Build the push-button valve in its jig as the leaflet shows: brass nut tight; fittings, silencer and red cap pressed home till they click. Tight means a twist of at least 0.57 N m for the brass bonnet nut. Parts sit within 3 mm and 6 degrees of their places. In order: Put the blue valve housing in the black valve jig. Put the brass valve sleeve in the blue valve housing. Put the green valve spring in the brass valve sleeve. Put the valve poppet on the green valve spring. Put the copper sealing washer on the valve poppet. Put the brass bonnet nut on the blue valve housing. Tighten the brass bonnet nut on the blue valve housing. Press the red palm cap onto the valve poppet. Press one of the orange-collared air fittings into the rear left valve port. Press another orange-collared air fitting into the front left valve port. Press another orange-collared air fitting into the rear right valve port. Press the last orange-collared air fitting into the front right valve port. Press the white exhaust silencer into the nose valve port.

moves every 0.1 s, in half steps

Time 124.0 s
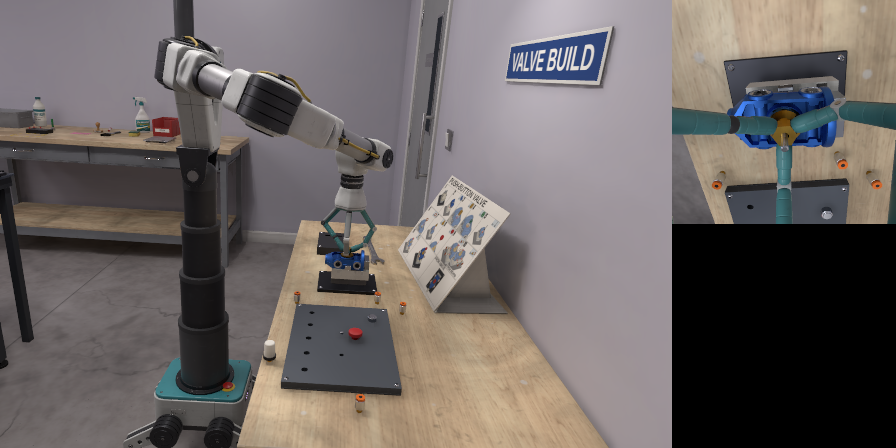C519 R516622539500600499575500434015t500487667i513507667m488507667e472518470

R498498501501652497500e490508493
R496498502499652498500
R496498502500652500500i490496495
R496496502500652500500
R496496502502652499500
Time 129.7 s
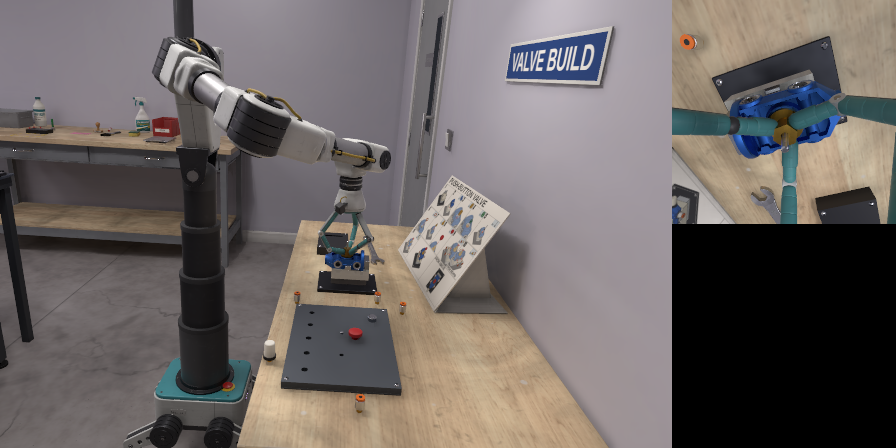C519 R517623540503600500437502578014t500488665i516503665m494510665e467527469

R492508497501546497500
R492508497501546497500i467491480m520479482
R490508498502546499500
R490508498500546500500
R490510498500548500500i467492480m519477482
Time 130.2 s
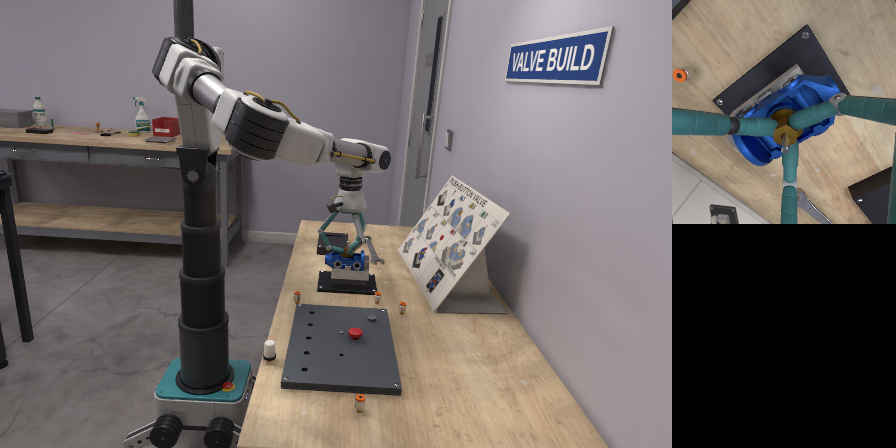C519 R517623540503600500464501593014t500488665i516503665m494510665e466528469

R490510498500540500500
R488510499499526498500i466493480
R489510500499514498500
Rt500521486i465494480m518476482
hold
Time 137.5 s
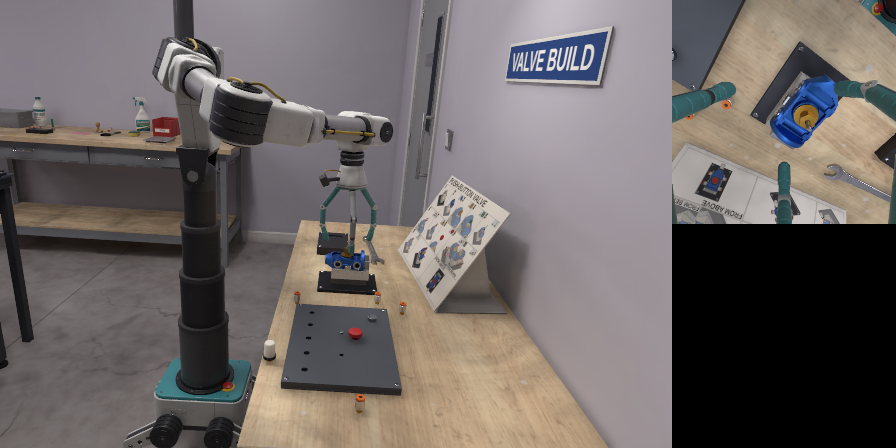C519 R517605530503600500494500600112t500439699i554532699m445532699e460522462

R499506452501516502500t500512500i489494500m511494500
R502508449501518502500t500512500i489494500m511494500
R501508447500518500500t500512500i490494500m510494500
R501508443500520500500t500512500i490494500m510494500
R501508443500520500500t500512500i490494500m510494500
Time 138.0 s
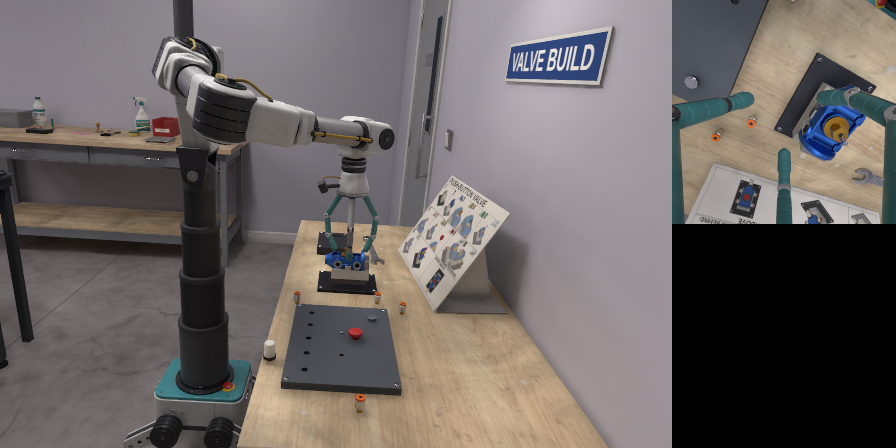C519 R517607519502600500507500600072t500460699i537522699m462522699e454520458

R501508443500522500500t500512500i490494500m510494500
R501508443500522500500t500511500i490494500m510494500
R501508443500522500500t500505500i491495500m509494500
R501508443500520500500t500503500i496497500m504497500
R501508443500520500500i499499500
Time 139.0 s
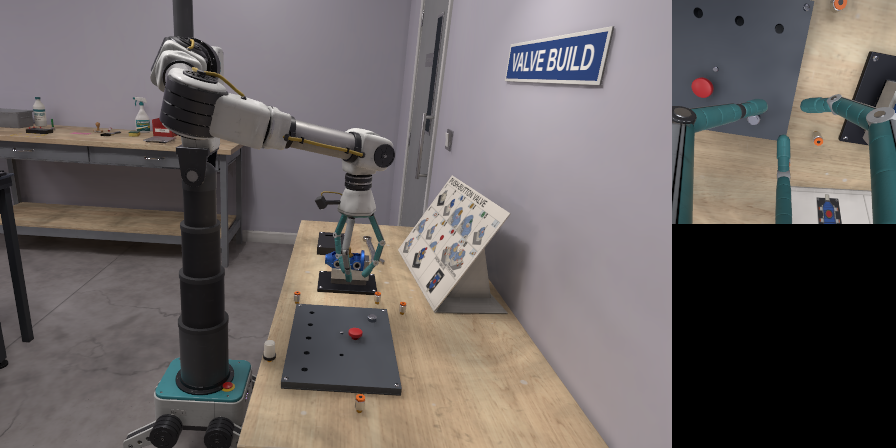C519 R519612494502600500536499593042t500473699i524513699m476513699e442518452

R501508443500520500500
R501508443500520500500
R501508443500520500500
R501508443500520500500
R501508443498518501500
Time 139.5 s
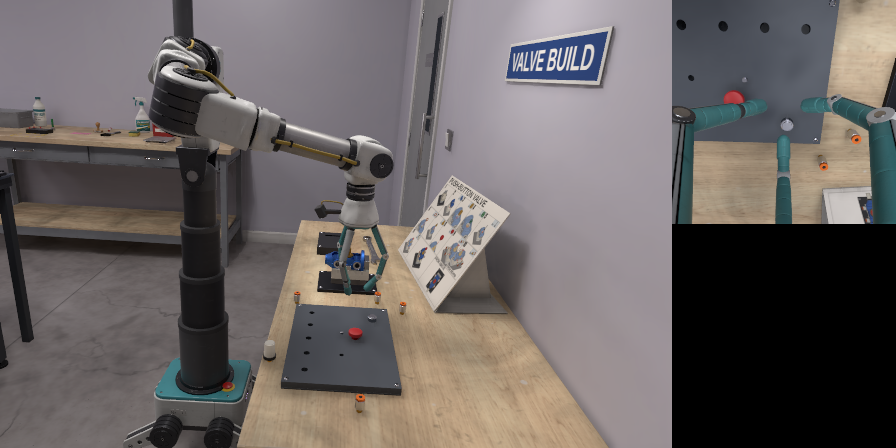C519 R519614482501600500549499587042t500473699i524513699m476513699e438517451

R501508443498518501500
R501508447500516500500
R501510452500514500500
R500512456500512500500
R501512458500512500500
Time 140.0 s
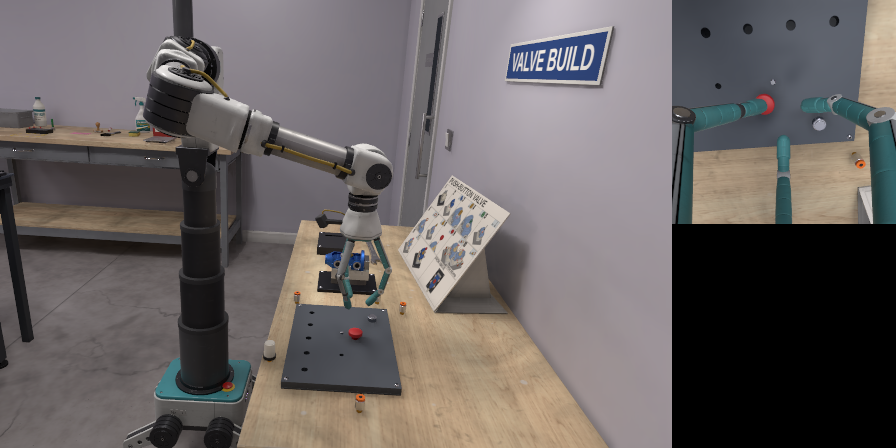C519 R520617471500600500558500581042t500473699i524513699m476513699e437517450

R501514462500510500500
R500514470500508500500
R498516481
R498516490500504500500
R498516495
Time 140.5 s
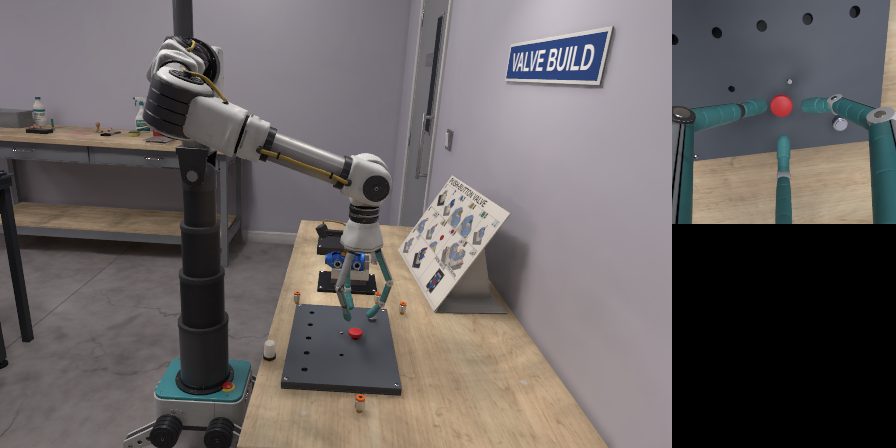C519 R520620465500600501562499578042t500473699i524513699m476513699e437518450

R498514496
R498510496
hold
hold
R497498503
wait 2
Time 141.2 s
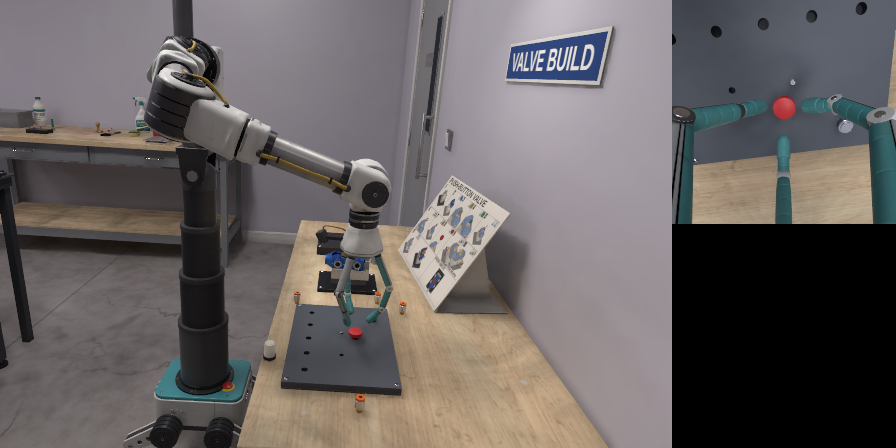C519 R520623464500600501562499578042t500473699i524513699m476513699e437519450

R499516503498500501500
R500534504e514512507
R500546504e519514509
R500544504
R499530503
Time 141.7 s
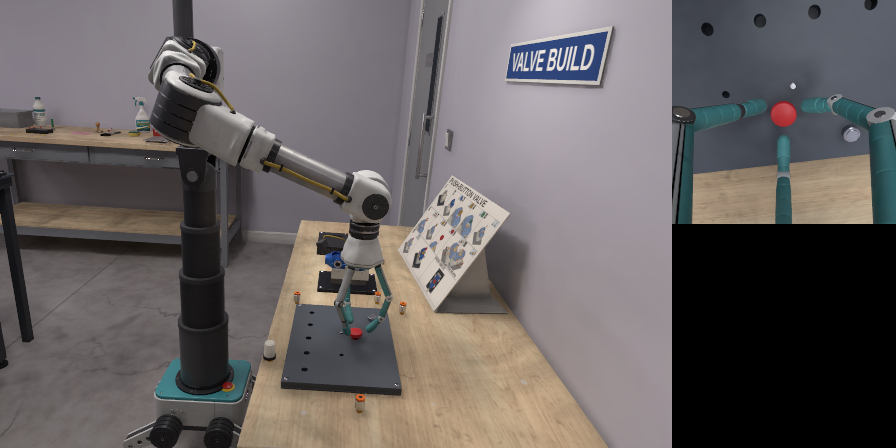C519 R520629465499600500562500578042t500473699i524513699m476513699e439521452

R496514502499500498500
hold
Rt500502500i498499500m502499500
Rt500505500i496498500m504498500
Ri496498500m504498500
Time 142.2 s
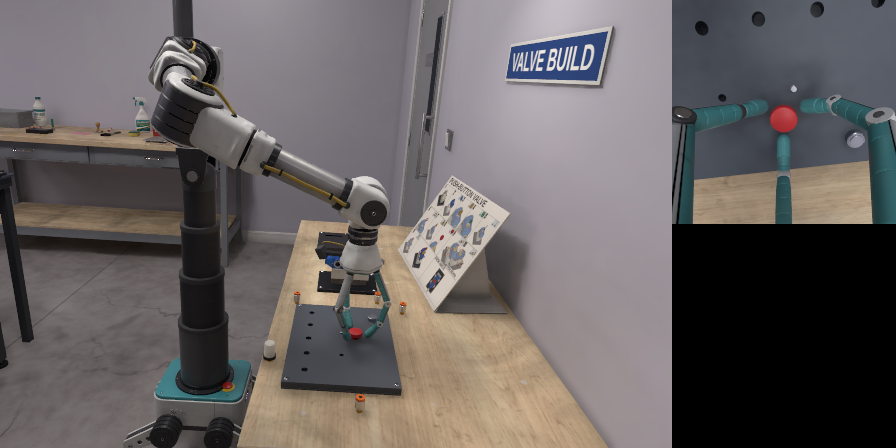C519 R520631465500600500562500578038t500475699i522512699m478512699e440521452

Rt500505500i496498500m504498500
Rt500505500i496498500m504498500
Ri496498500m504498500
Rt500505500i496498500m504498500
Rt500501500i499500500m501499500
Rt500506498i493496497m508496497
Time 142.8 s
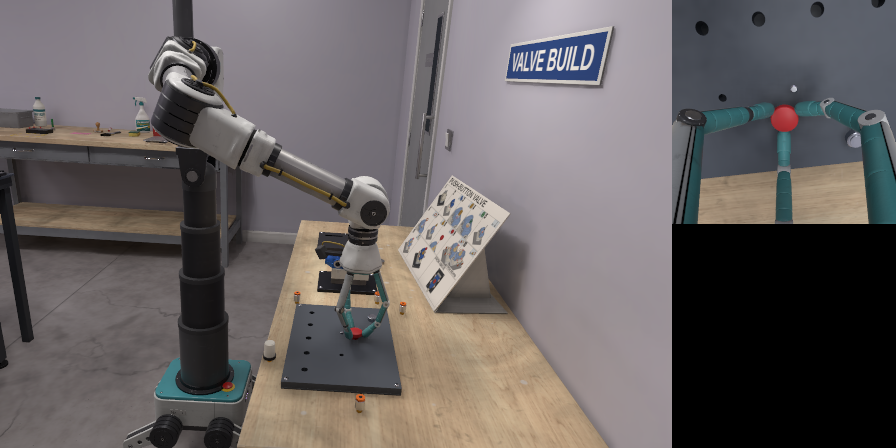C519 R520631465500600500562500578027t500482700i517510700m482510700e440521452

Rt500511496i486492495m514492495
R499498503t500514495i483490493m518490493
hold
Rt500512496m517489493
Rt500509497i486491495m514491495
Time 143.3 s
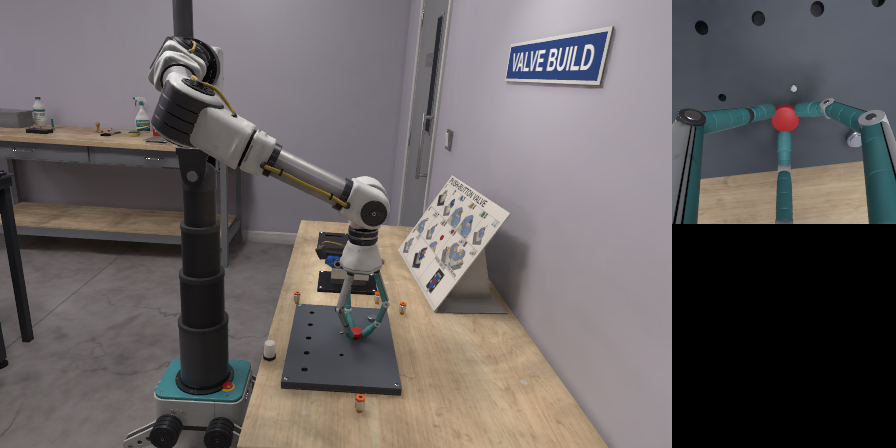C519 R520631465500600500562500578024t500483699i516510699m484510699e440521452

Rt500507498i488493496m511493496
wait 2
R497480503
R497464503
R499446503
R497432503
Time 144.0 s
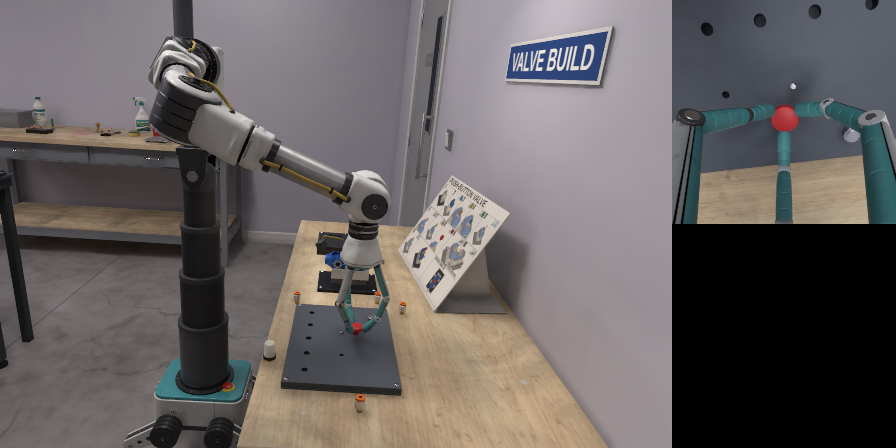C519 R520627465500600500562500578024t500483699i516509699m484510699e439520451

R499412503
R497394503
R497386503
R495388504
R497406503
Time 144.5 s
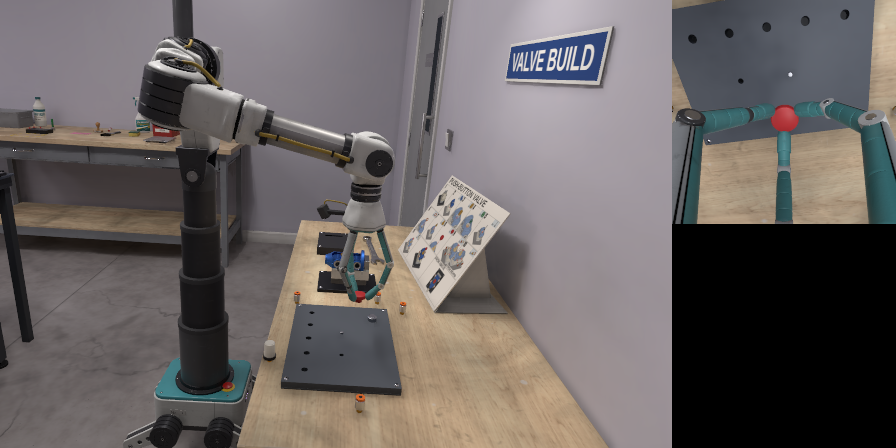C519 R520607465501600500563500578024t500483699i516509699m484510699e434513449

R499428503
R499456503
hold
hold
hold
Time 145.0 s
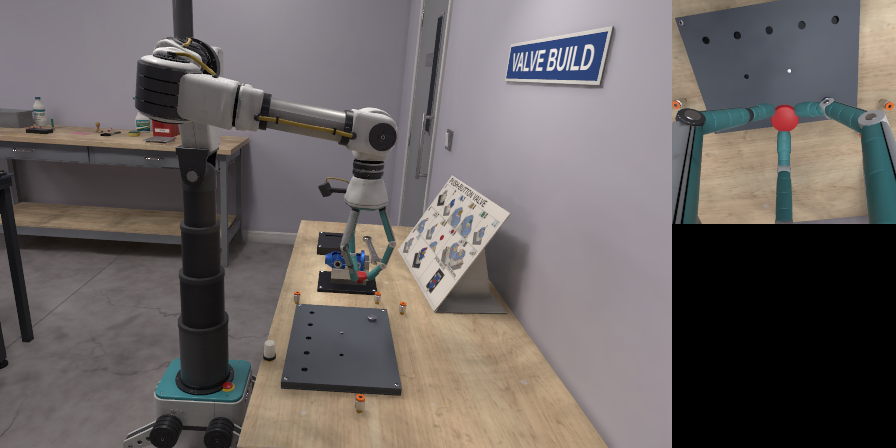C519 R520598465500600500562500578024t500483699i516509699m484510699e433511448

hold
B498503502
B492510508
B484521517
R494490511 B476531525
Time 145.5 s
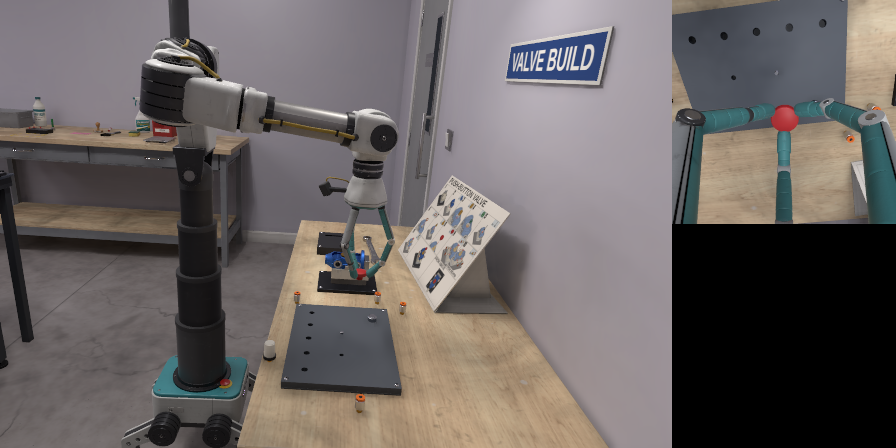C519 R520599473500600501560500580024t500483699i516509699m484510699e434511453

B469540531
B464545536
B462547538
B462547538
B464544537
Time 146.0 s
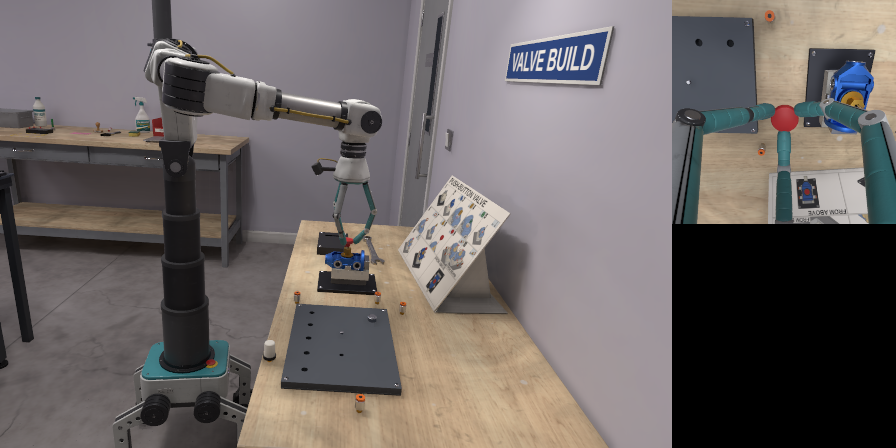C519 R514598518500600499548500588024t500483699i516509699m484510699e432511482

B468538533
B474531527
B481523519
B490512510
hold
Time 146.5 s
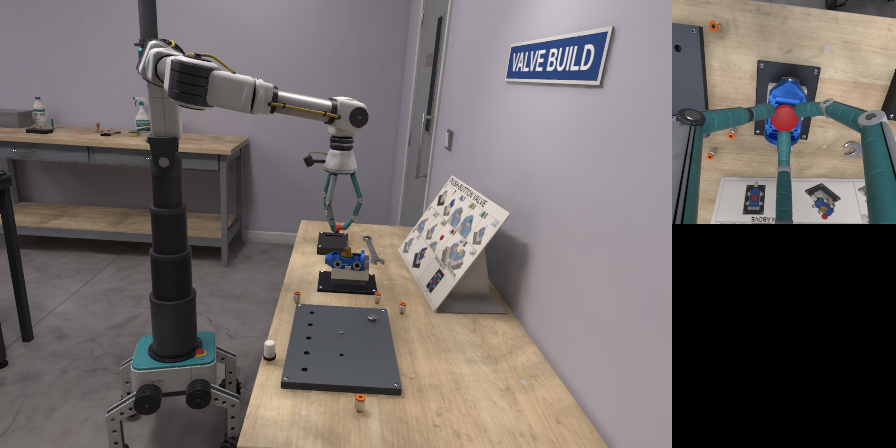C519 R508598539500600499541500591024t500483699i516509699m484510699e428511500

hold
hold
hold
R493492510
hold
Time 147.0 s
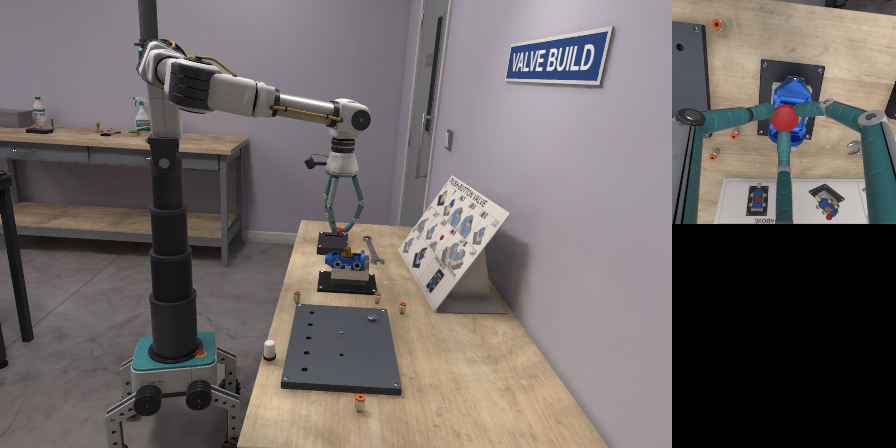C519 R509599537500600500542500591024t500483699i516509699m484510699e429511500

hold
hold
hold
hold
R501496502500488500500
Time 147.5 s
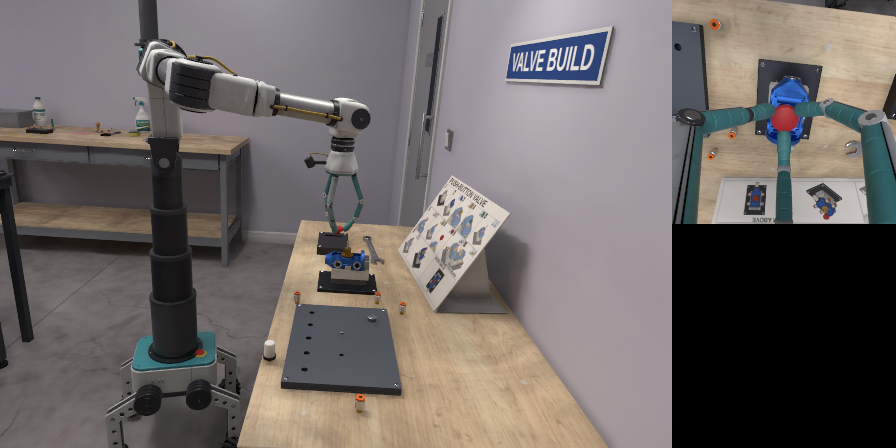C519 R509598538500600500541500591024t500483699i516509699m484510699e429511500

R504496505500474500500
R511494506500452500500
R516492506500434500500
R518492507500418500500
R520492506500410500500
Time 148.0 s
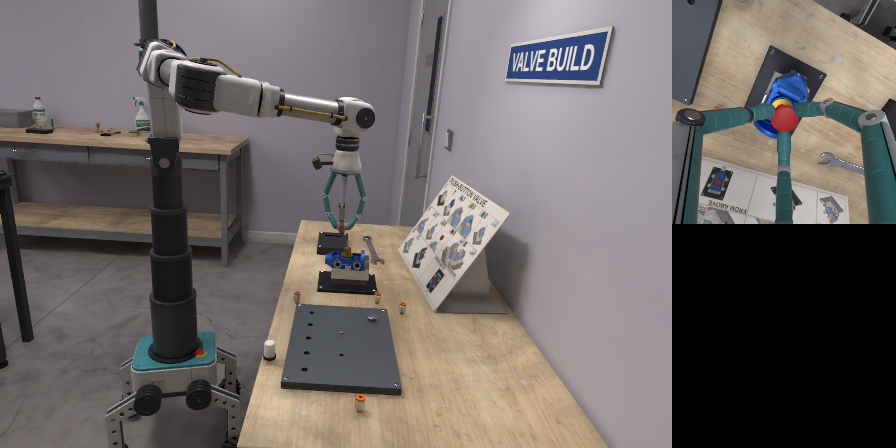C519 R512597538500600500502500600024t500483699i516509699m484510699e431512502

R521492508500408500500t500509497i487492495m514493495
R521496508499416498500t500510497i485491494m516492494
R516512506499436498500t500512497i483490494m517491494
R511528504499460498500m517490494
R503526503t500507498i488493496m511493496
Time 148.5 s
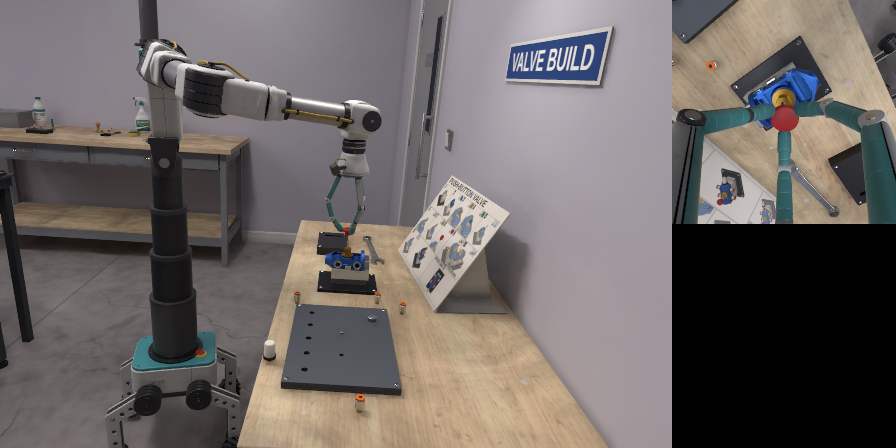C519 R516600539500600500455500590024t500483699i516509699m484510699e434514504

R499516503
hold
R497498503500498500500t500508498
hold
hold
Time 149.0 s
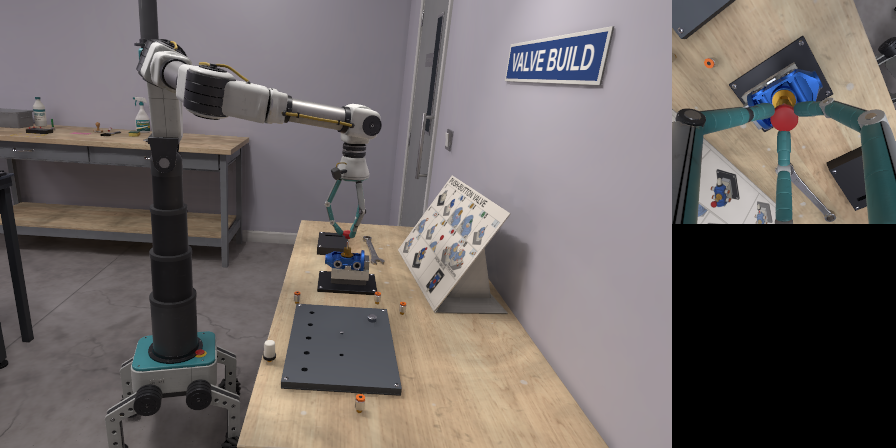C519 R516602539500600500453500588024t500482699i516509699m484509699e435515504

hold
R496498502
R496502502
R497506503
R497508503
R497508503
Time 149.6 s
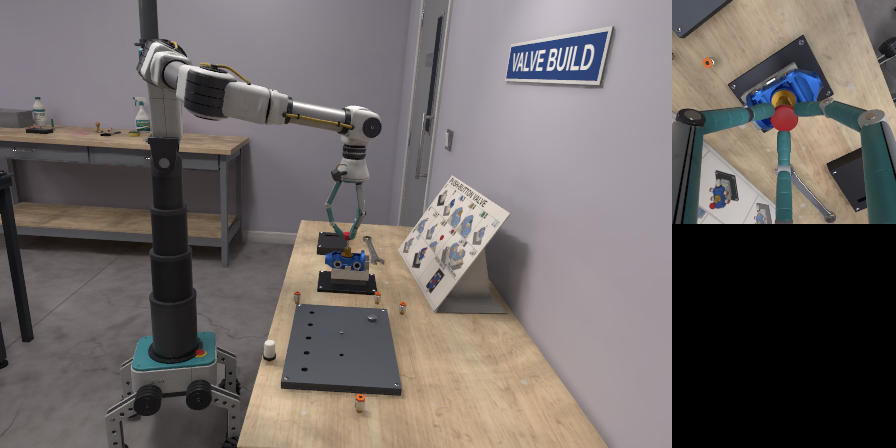C519 R516603539500600500453500588024t500482699i516509699m484509699e435515505

R497508503
R496508502
R498510501
R498510501
R496510502
